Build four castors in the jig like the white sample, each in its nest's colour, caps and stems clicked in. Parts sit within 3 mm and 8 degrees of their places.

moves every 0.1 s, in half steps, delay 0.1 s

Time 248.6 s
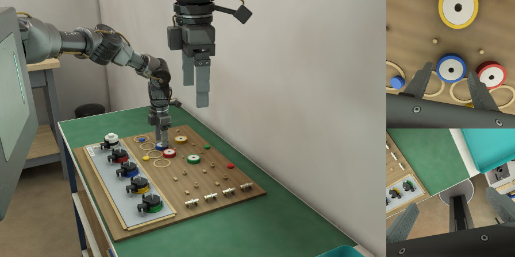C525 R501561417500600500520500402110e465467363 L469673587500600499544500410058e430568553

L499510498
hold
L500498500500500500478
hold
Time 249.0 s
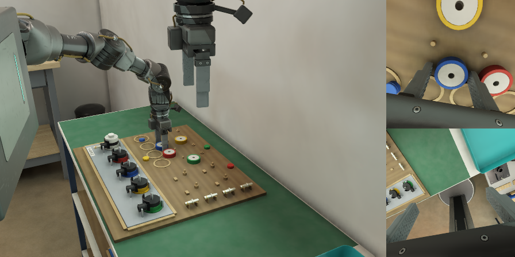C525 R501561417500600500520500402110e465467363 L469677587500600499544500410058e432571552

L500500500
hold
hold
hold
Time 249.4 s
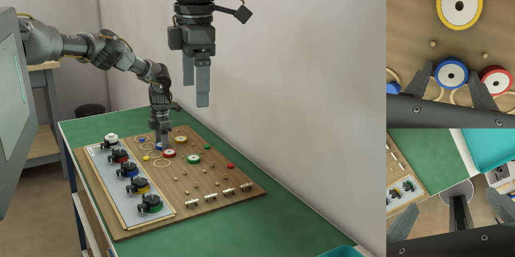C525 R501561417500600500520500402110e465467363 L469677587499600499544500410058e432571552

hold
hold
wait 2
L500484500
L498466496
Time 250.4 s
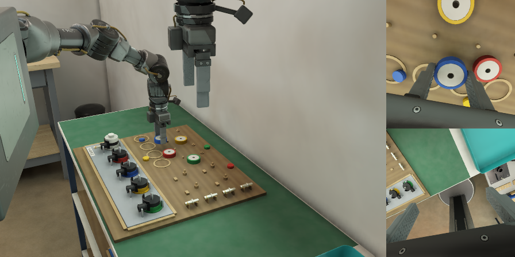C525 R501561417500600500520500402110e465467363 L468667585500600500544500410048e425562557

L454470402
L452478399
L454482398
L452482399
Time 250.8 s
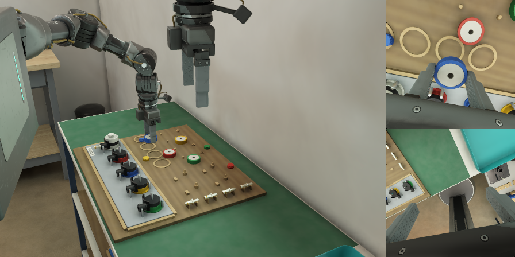C525 R501561417500600500520500402110e465467363 L460659568500600500543500410048e409556562

L454484398
L452486399e473488504
L454494404
L460504415
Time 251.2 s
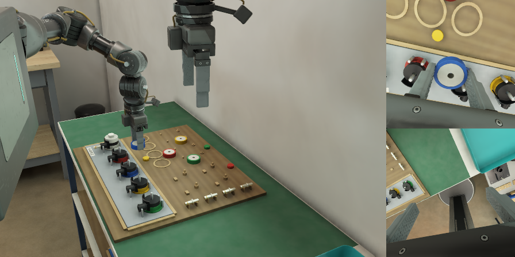C525 R501561417500600500520500402110e465467363 L450656548500600500544500410048e401554563

L474520444500500500500
L488530475
L497524495
hold
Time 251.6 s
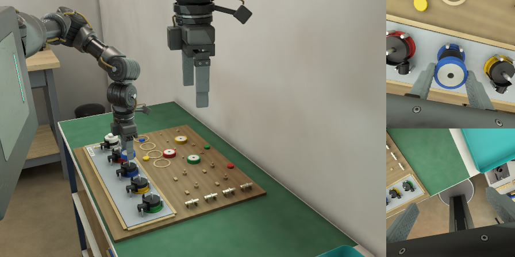C525 R501561417500600500520500402110e465467363 L445659536500600500544500410048e401555563

hold
hold
hold
hold
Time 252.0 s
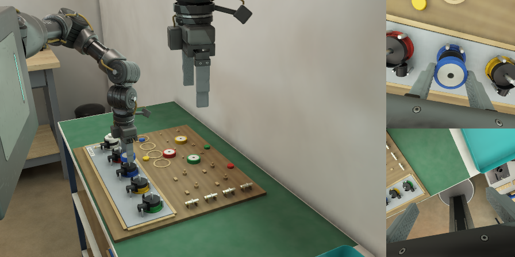C525 R501561417500600500520500402110e465467363 L444660536500600500544500410048e402556563

L500506500
L500512500
L500522500
L500528500
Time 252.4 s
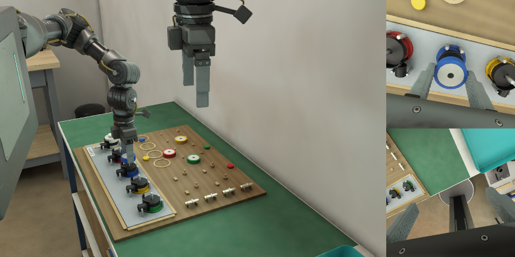C525 R501561417500600500520500402110e465467363 L445661536500600500544500410048e402556563

L500528500
L500522500
hold
hold
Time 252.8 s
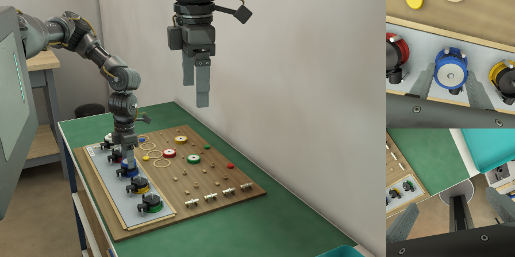C525 R501561417500600500520500402110e465467363 L445667537500600500544500410048e404559563

hold
L499502498499500498510
hold
hold
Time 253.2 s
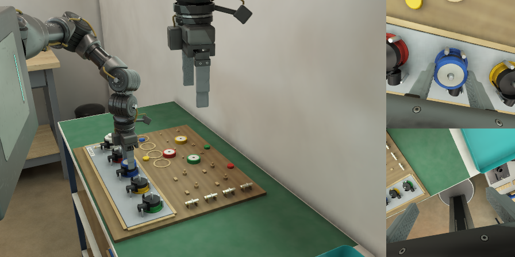C525 R501561417500600500520500402110e465467363 L445667537501600500544500410048e404559563

hold
hold
hold
L500492500
L500478500
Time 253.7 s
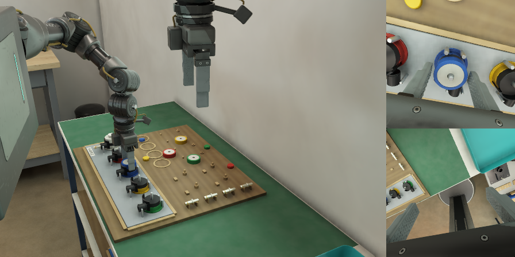C525 R501561417500600500520500402110e465467363 L445667536501600500544499410058e404559563

L508462507
L520448521
L538458539501498502503
L556486559
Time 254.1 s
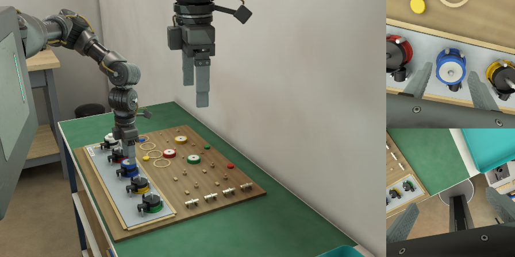C525 R501561417500600500520500402110e465467363 L446661538501600499544499410058e402556563

L567516572
L571528576
L570528577e563510487
L570526577
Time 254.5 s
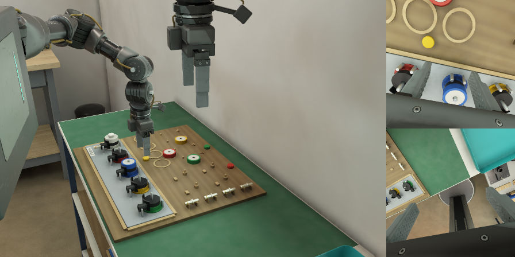C525 R501561417500600500520500402110e465467363 L458661551500600499544500410061e409557562

L569524575
L563524569
L554522558
L539516543
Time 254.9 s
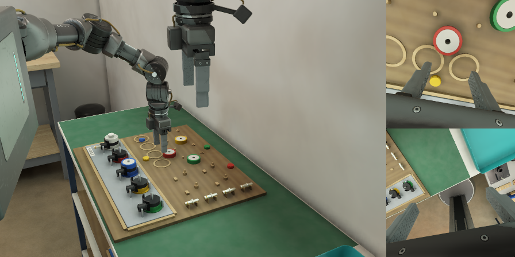C525 R501561417500600500520500402110e465467363 L472666566500600499544499410061e423560558

L521510525
hold
L501500502
hold
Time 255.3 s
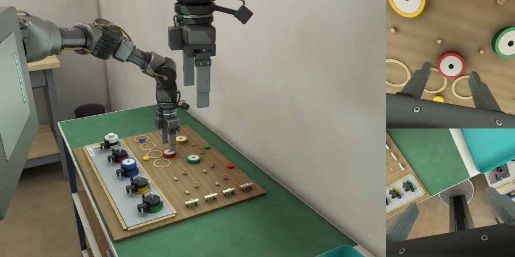C525 R501561417500600500520500402110e465467363 L477669572500600500544500410061e430563555

hold
L502514499
L502530499
L501540497
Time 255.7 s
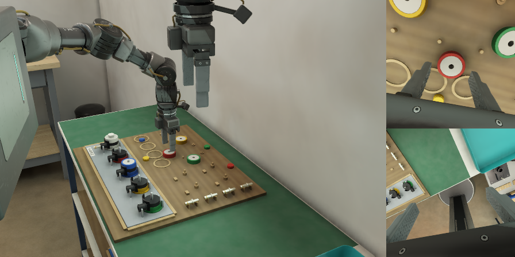C525 R501561417500600500520500402110e465467363 L477670572500600500544500410061e430564554

L499536498
L500522500500502500500
L498510501
hold
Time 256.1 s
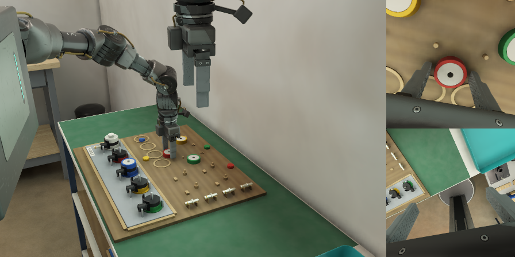C525 R501561417500600500520500402110e465467363 L477676572500600500544500410061e433568552

L499498498500500500474
hold
hold
hold
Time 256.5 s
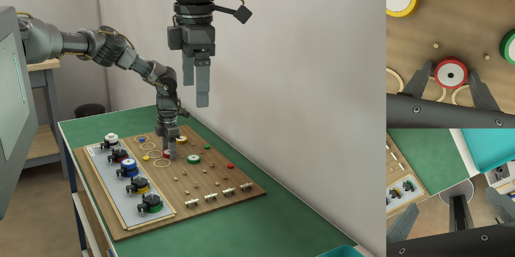C525 R501561417500600500520500402110e465467363 L477677572500600500544500410053e433568552

L500500500
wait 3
L500486500
L497472499
L475456495
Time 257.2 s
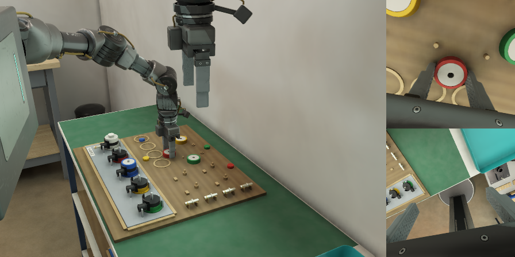C525 R501561417500600500520500402110e465467363 L477676572500600500544500410049e432568552

L446452487
L421452481
L406458478
L401462476
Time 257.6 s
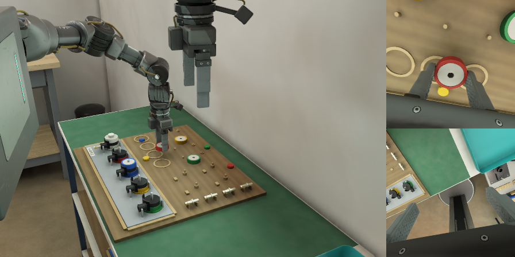C525 R501561417500600500520500402110e465467363 L469667570500600500544500410049e420561559

L400464474
L403464475
L403464475
L406476478
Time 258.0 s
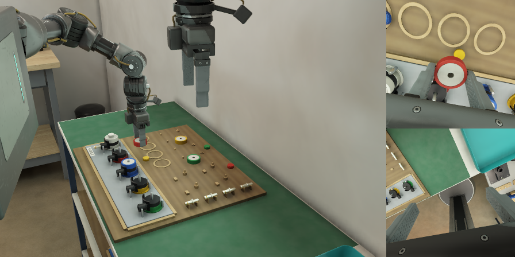C525 R501561417500600500520500402110e465467363 L449660565500600500544500410049e399555564

L416490479
L446510487
L477522494
L497522499
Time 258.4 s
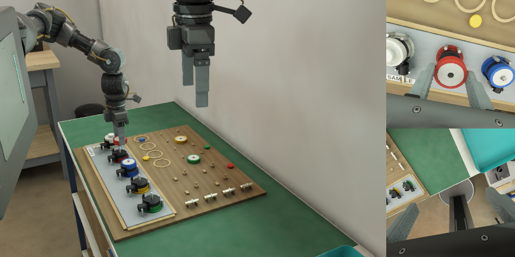C525 R501561417500600500520500402110e465467363 L433657561500600500544500410049e384551564

L503510501
hold
hold
hold
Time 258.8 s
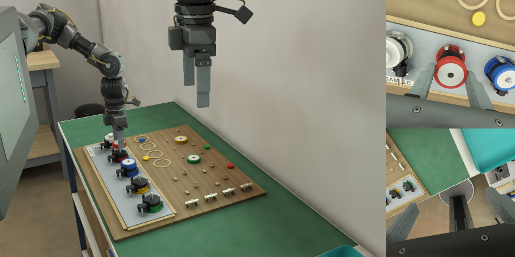C525 R501561417500600500520500402110e465467363 L433660561500600500544500410049e385552564

hold
L502506499499500498500
L502514499
L499522498
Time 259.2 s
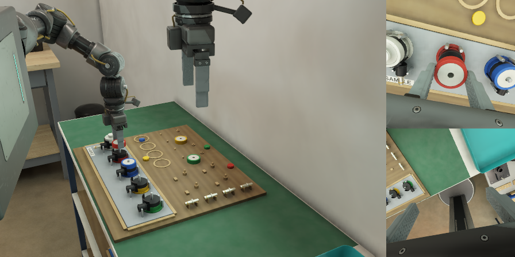C525 R501561417500600500520500402110e465467363 L433660561500600500544500410049e385552564

L499526498502500499500
L500526500
L500524500
hold
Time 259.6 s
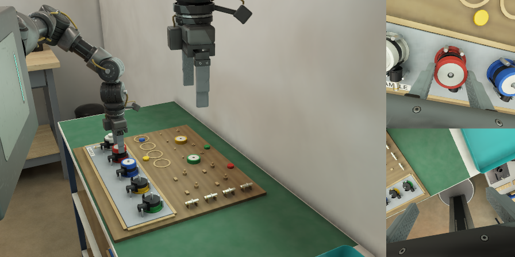C525 R501561417500600500520500402110e465467363 L433665561501600500544500410049e387554564

L499506498
hold
hold
hold
L500502500500500500510
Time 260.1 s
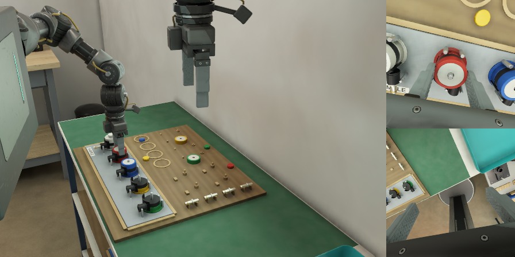C525 R501561417500600500520500402110e465467363 L433667561501600500544500410049e388554564

L500502500500500500509
hold
hold
L498492501
L500476500
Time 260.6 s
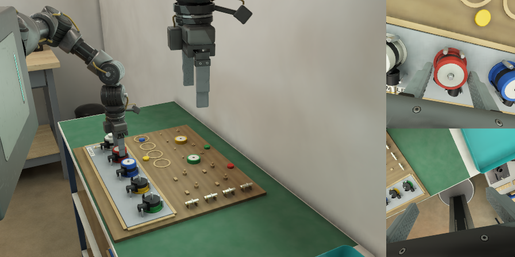C525 R501561417500600500520500402110e465467363 L433667561501600500544500410058e388555564

L513464507501500497500
L536460522503500492500
L559472542505498488504
L580492556508500485500
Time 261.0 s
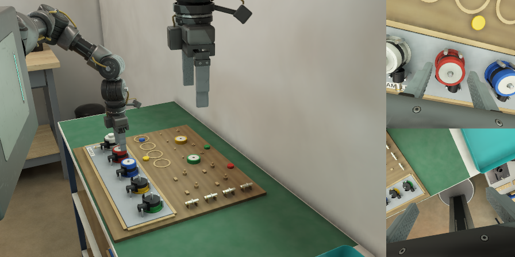C525 R501561417500600500520500402110e465467363 L435661563503600501544499410058e386553564

L593510565510500484500e552508501
L598516567509500482500e564510499
L598516567509500482500
L596514566511500481500
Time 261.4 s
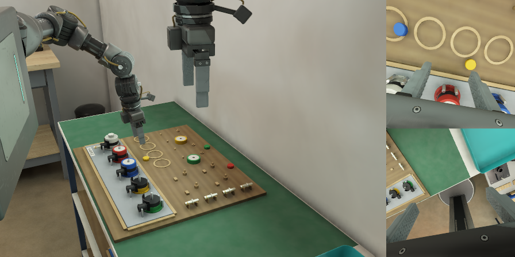C525 R501561417500600500520500402110e465467363 L453662575514599506544500410062e395554564

L594516567511500481500
L595514569510500479500
L593516565510500479500
L592514564511500481500
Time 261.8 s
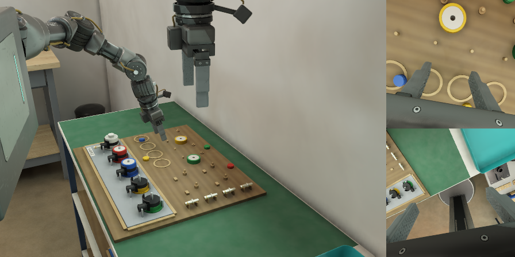C525 R501561417500600500520500402110e465467363 L471665588526596512544500410062e408559562

L578512553508500485500
L557508539505500488500
L531506522505500493500
L512502510
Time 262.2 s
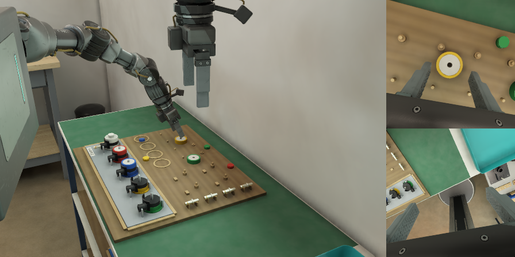C525 R501561417500600500520500402110e465467363 L487667599535592516544499410062e420566558

hold
hold
L500500500
hold
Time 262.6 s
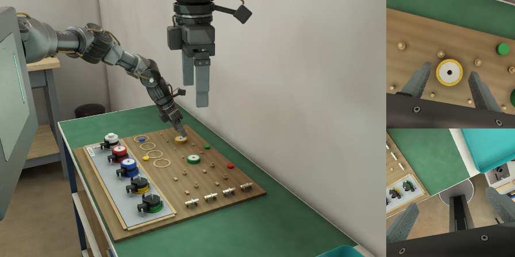C525 R501561417500600500520500402110e465467363 L488667600537591518544500410062e421567557

hold
L502516499
L502532499
L501542497
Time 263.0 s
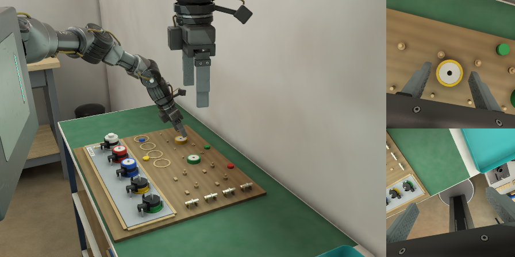C525 R501561417500600500520500402110e465467363 L489668600537591518544500410062e422568557

L502538499
L502524499
hold
hold
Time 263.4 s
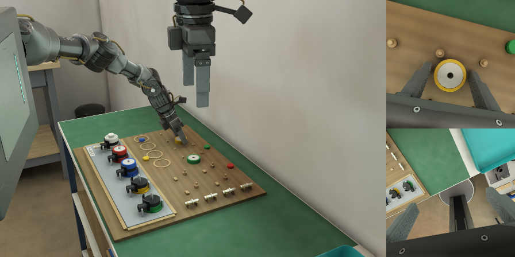C525 R501561417500600500520500402110e465467363 L489676600537591518544500410062e425574554

L497500499500500500474
hold
L500500500
hold
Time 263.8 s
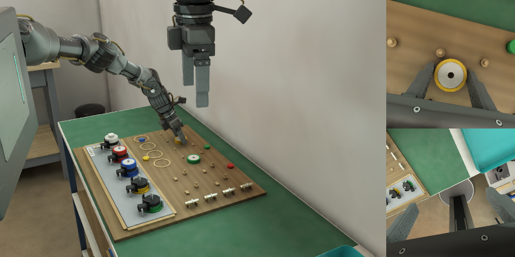C525 R501561417500600500520500402110e465467363 L489676600537591518544500410048e425574554

hold
hold
L499482498
L496466493
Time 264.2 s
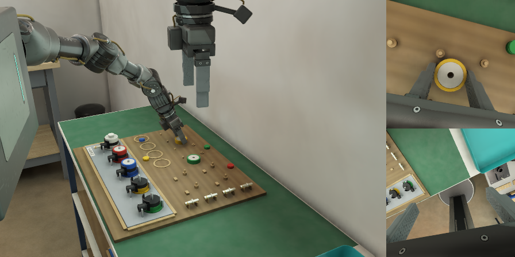C525 R501561417500600500520500402110e465467363 L489676600537591518544500410048e425574554

L487456464
L474460426
L465466399e430448530
L460472388
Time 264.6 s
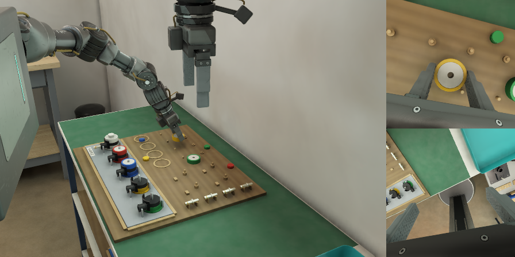C525 R501561417500600500520500402110e465467363 L486668591537591518544500410048e417566559

L458478385
L461480385
L461480385
L461478385
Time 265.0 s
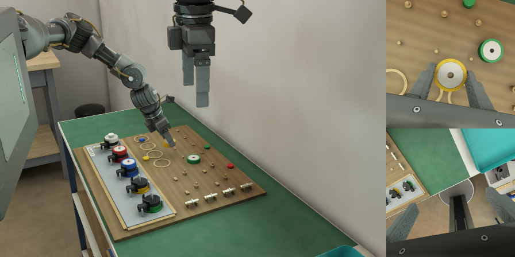C525 R501561417500600500520500402110e465467363 L478663569537591518544500410048e405559562

L461478385
L460478384
L461480385
L461480385e521504496
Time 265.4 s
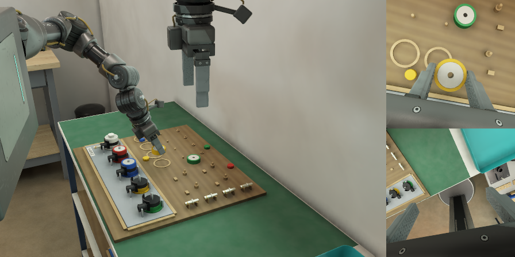C525 R501561417500600500520500402110e465467363 L470659546537591518544500410048e401558563

L461480385e538506495
L461480385e557512489
L463488389e581520482
L465498399
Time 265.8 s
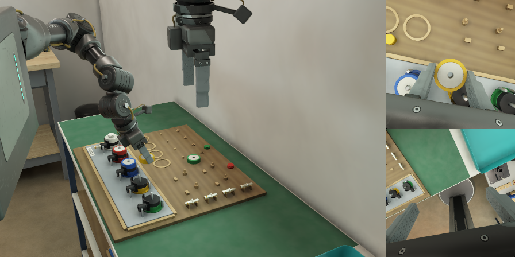C525 R501561417500600500520500402110e465467363 L462655524537591518544500410048e407560562

L478516433
L489530470
L496526493
hold
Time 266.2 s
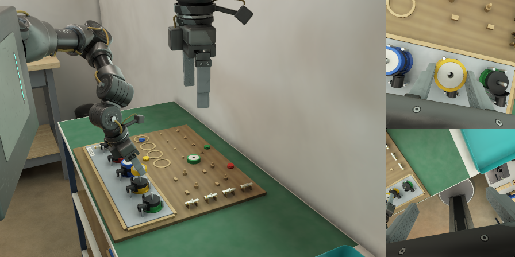C525 R501562417500600500520500402110e465467363 L458658512537591518544500410048e420565558

hold
hold
hold
L500500500
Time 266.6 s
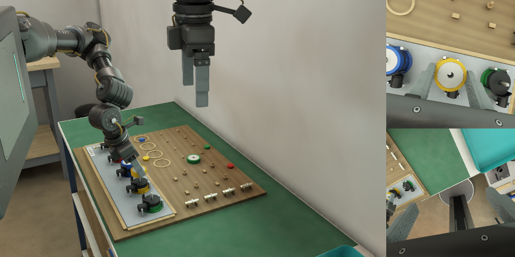C525 R501561417500600500520500402110e465467363 L458659512537591518544500410048e420566558

hold
L500506500
L500514500
L500522500
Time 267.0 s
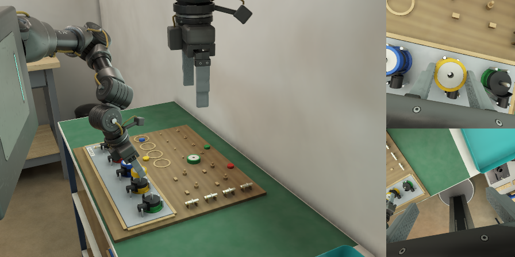C525 R501561417500600500520500402110e465467363 L458660512537591518544500410048e420566558

L500528500498500501500
L502528499
L500522500
L498514501
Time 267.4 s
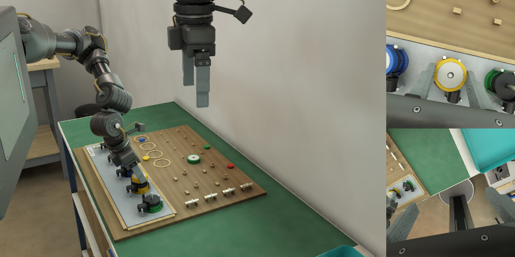C525 R501561417500600500520500402110e465467363 L458665512536592517544500410048e417569558

hold
hold
hold
hold
L500500500500500500510
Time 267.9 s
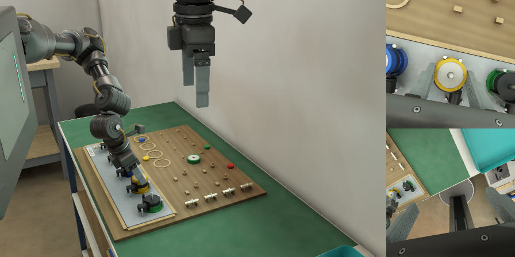C525 R501561417500600500520500402110e465467363 L458666512537591517544499410048e416570558

hold
hold
hold
L499492498
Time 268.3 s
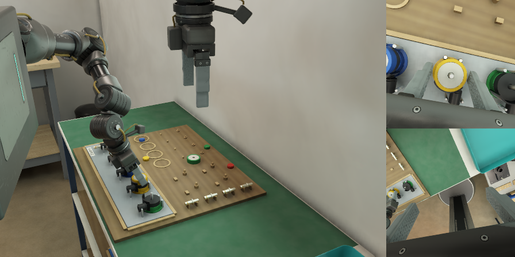C525 R501561417500600500520500402110e465467363 L458666512537591517544499410058e416570558

L499476498
L511460508499500503500
L527448527498500505500
L545460549495498512504
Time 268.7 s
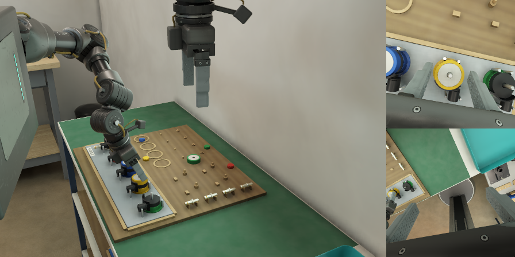C525 R501561417500600500520500402110e465467363 L459661513536592517544499410058e417568558

L559488569493498517500
L569514580492500520500
L572524582491500518500e521486496
L573524584491500518500e538488490
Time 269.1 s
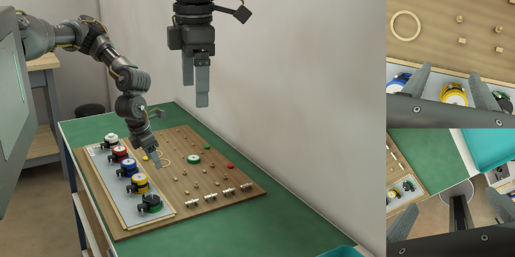C525 R501561417500600500520500402110e465467363 L471659527525596512544500410062e418561559

L575522583491500518500
L574522581491500518500
L571522581491500518500
L570524581493500517500
